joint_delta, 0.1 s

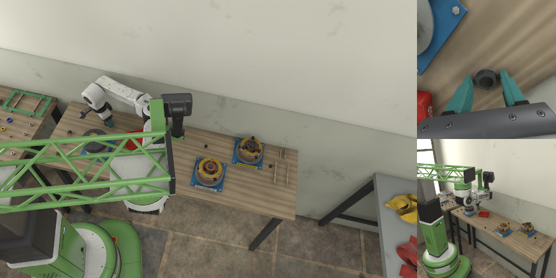R joints -77 77 -94 60 -106 82 -75, 140 568 17, 10 7 -99, -57 82 0, 49. Torso joints 417. Base. Camera 374 -378 1313, 16 52 -84, 98 -15 10

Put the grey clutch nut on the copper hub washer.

R500500500500500500500474 B500500500
